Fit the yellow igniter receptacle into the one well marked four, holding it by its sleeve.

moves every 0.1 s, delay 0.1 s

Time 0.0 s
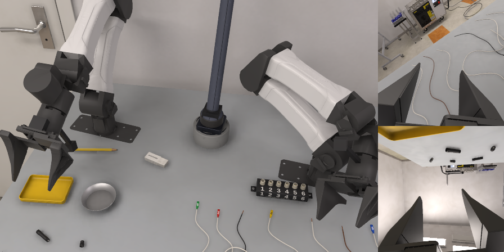C542 R415646370474540412597514478075 L567647344460547421432542560075

hold
R507498500501499498500
R519494499502498496495
R536488498503497492500
R551482496504496489496
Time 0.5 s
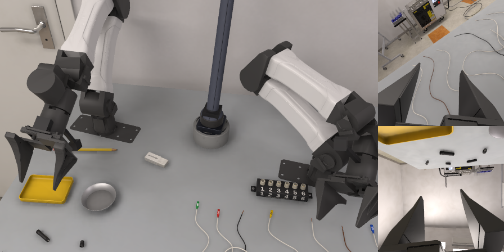C542 R421646370478543413598511481070 L567647344460547421432542560075

R560481496507495486500
R563487497509494485495
R564494499512495485500
R564498500513495486496
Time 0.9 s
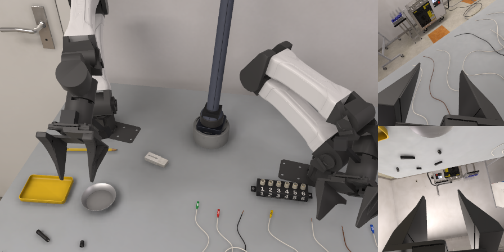C542 R445640369495554416599493489061 L567647344460547421432542560075

R564499500515495486500
R564501500515496487495
R564503501517497488500
R564504502518497489496
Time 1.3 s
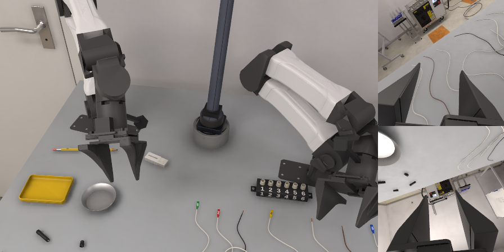C542 R470640368511569428597476492052 L567647344460547421432542560075

R565505501519497489500
R567507500520498491495
R566510500521498493500
R566512501522499495496
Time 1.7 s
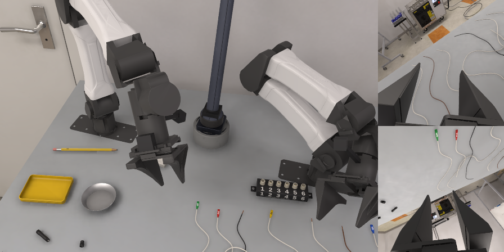C542 R496642368523582447593465488043 L567647344460547421432542560075

R566516502523500497500
R564520504523501499495
R564525504524501502500
R561529505524501504496
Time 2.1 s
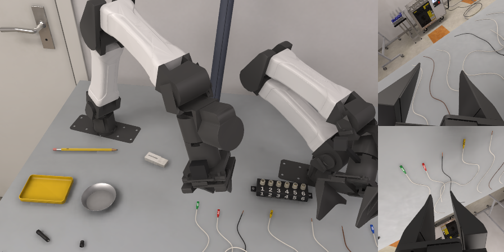C542 R521647367527592472591466478034 L567647344460547421432542560075

R552533505521502506500
R539537506518502507500
R525539508514502507500
R514539509510501506500
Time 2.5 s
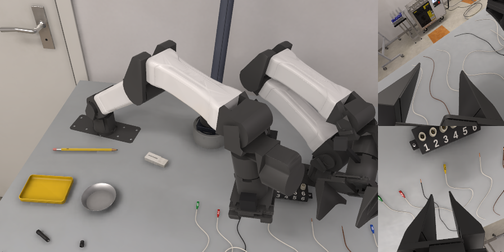C542 R541658366522597493592477469030 L567647344460547421432542560075

R507531508507501504500
hold
R502508505
hold
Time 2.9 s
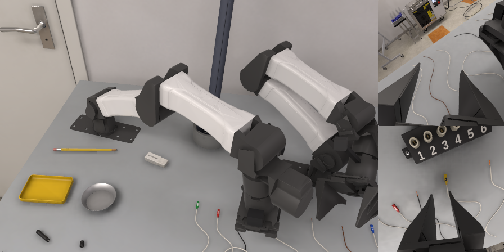C542 R543667368518598499593483467030 L567647344460547421432542560075

hold
R502505504502500501485
R508508506502502501500
R514511508502503500500
R514512509502503500500
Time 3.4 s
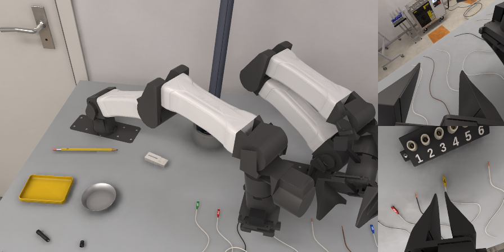C542 R545668369518598499592483466015 L567647344460547421432542560075

R512511506
R509508503
R505506502501501500500
hold
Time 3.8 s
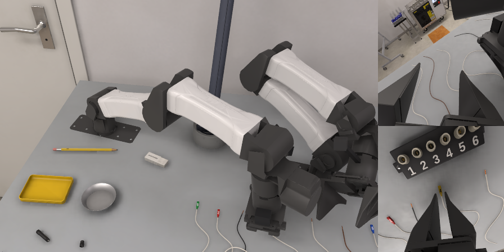C542 R548670370518598499592483464015 L567647344460547421432542560075

hold
R501508502
R501512501
R501514502
R502511502502500501500
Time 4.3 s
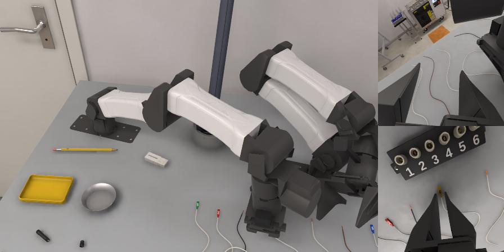C542 R548671370518598499592483464015 L567647344460547421432542560075

hold
R502508502501500501500
R501508501
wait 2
R501509502
R501510502502500501500
R500511502
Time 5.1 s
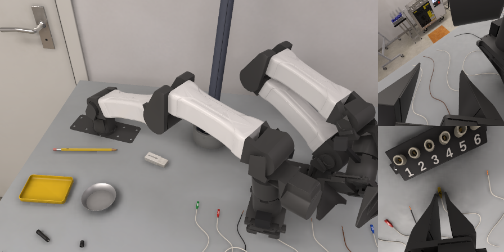C542 R548672370518598500592484464015 L567647344460547421432542560075

hold
R501511503
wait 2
R500512502502500501494
R500513502
R502513503502500500500
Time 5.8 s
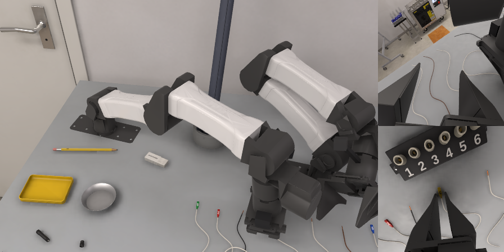C542 R548672370517599500592484464010 L567647344460547421432542560075

hold
hold
R501513502
R501513502502500501492
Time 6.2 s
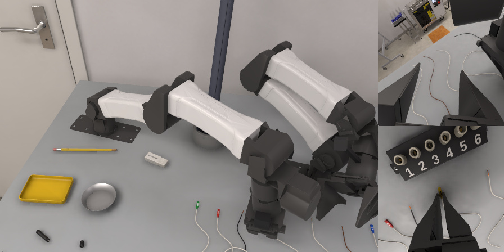C542 R548672370518598500592484464008 L567647344460547421432542560075

R501512502
hold
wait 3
R502502503500497499500
R504493505498493498500
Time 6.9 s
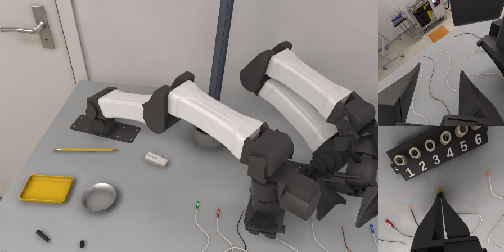C542 R548672370518598501592484464004 L567647344460547421432542560075

R506484508494484494500
R509476511490476489500
R512469513486471485500
R514467512484470484500
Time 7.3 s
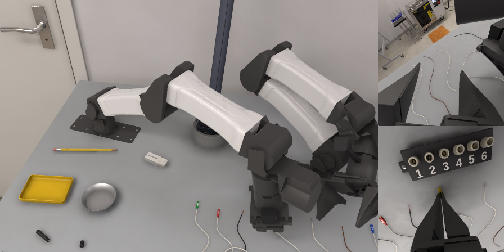C542 R549669373524597498596476487004 L567647344460547421432542560075

R513470512483470485500
R511475512483471486500
R509479513482471487500
R510481514481471488500
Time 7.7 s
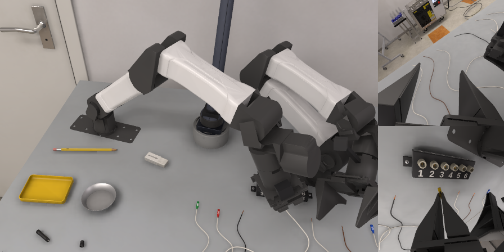C542 R553661377544590491587461531004 L567647344460547421432542560075

R511481514480472488500
R511481514480473487500
R509482514478473487500
R509483514477474488500
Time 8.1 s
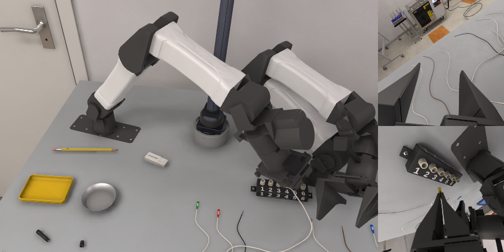C542 R556657382560579488562464569004 L567647344460547421432542560075

R510484514477475488500
R510486513477476488500
R508489512478479489500
R506491510481482490500
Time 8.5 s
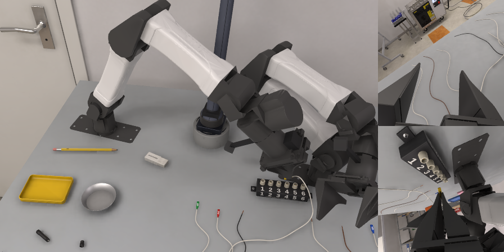C542 R559654386574566487532482593004 L567647344460547421432542560075

R505492509485487492500
R504492508489490493500
R504492507493493495500
hold
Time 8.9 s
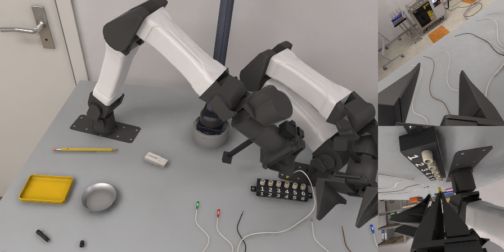C542 R561654388581558488517497599004 L567647344460547421432542560075

hold
hold
hold
R502503502499499498500
R502513501500500498500
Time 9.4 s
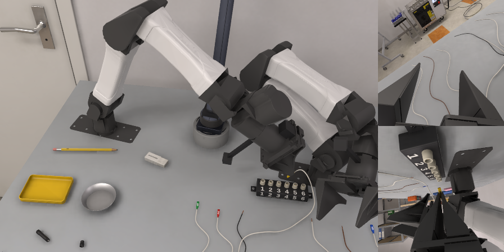C542 R561654389581558488516498599004 L567647344460547421432542560075

R502518501
R503519502501500500500
R500518502
hold
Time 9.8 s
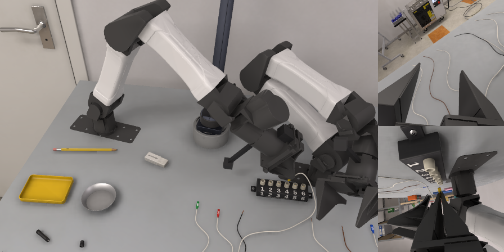C542 R562657388582556487516499599004 L567647344460547421432542560075

R499511503
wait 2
R500513501
R501517501
R501516501502500502500
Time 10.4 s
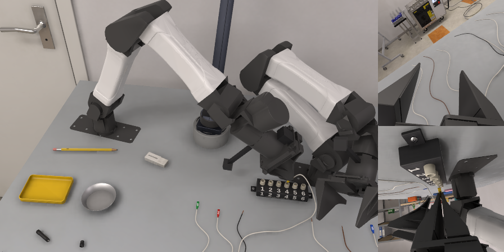C542 R561659388582556487516498599004 L567647344460547421432542560075

R500513501
hold
hold
R487520504503502507507
R476527507504503511500
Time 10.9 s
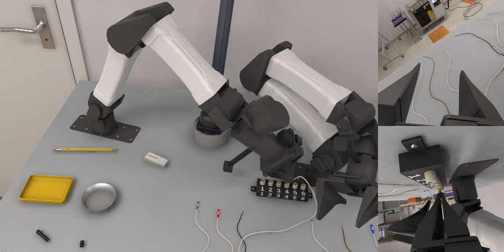C542 R562660388582556488516498599004 L567647344460547421432542560075

R473529509504503512500
R473529510
R471530509506502513500
R471530511
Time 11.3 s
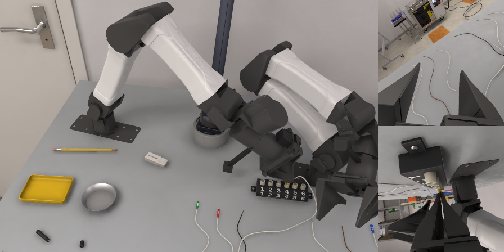C542 R561660388582555486517499599004 L567647344460547421432542560075

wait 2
R469531510507502515508
R468531510
R467532510507503516500
R466533510508503517500
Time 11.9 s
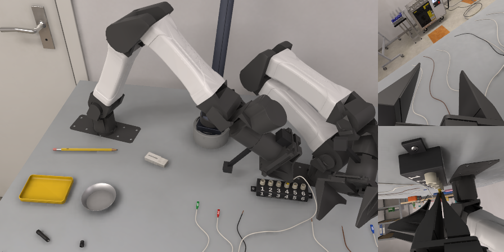C542 R561660388583555486517500599004 L567647344460547421432542560075

hold
hold
R466532510
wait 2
R467530509507503516500
R469527508507503515500
R470525508507503514500
R471524507506503513500
R471523507
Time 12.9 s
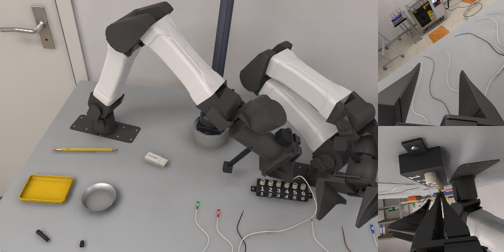C542 R561660388583555486517500599004 L567647344460547421432542560075

R472524507506503513509
hold
R475523506506502512500
hold
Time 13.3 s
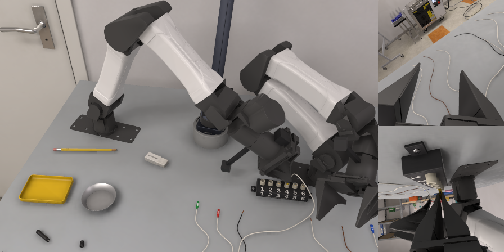C542 R560660388582555485518500598005 L567647344460547421432542560075

hold
hold
hold
R477522506506502512490
R477523506
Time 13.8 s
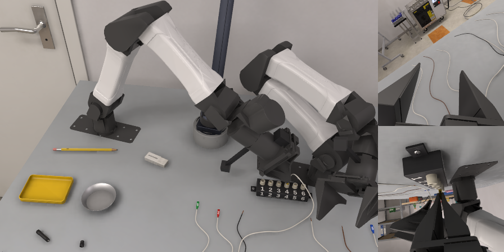C542 R560660388582556485518500598005 L567647344460547421432542560075

R477526507
R476532508507502513500
R470542511509502516500
R461555515511502521500
R447573523514503528500
R430592532519503536500
R411610542523504545500
R390628553527504554500
